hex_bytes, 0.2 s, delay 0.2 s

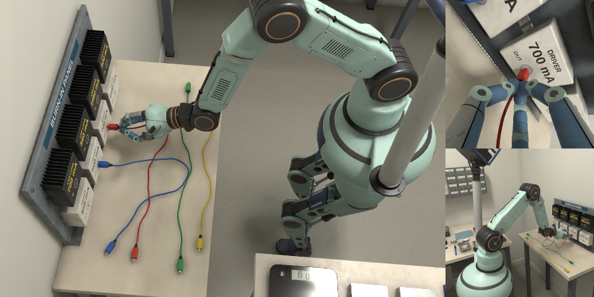R -234 1061 684, -91 41 8, -13 -46 88, 0, tips 0 -8 147, 2 0 143, -5 4 148. Base. Camera 1147, 3 86 50, 100 -4 0

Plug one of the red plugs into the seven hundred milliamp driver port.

80180381B7699357FF90D80080080080080080080080A80C800800800
